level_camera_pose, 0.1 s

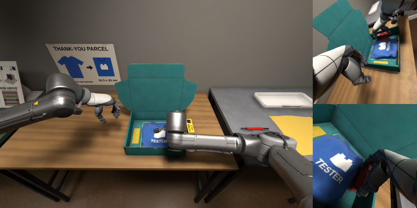R 97 584 434, 21 98 1, -5 0 100, 90, tips 10 -2 134, 25 98 137, 7 109 135, -11 108 131. L -212 454 409, 0 100 0, -77 0 -64, 37, tips 14 -24 134, 25 -78 135, 7 -78 135, -12 -78 132. Base. Head 0 42. Camera 1446, 0 67 74, 100 0 0
R524646358521598501495500600090t500500500i500500500m500500500r500500500 L447614352500600500423500436037t500500500i500500500m500500500r500500500 B500500500 E500500

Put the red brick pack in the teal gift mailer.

R524650358521598501495500600075t495511501m501493500r500497501 L447614352500600500423500436038t500501500i500499501
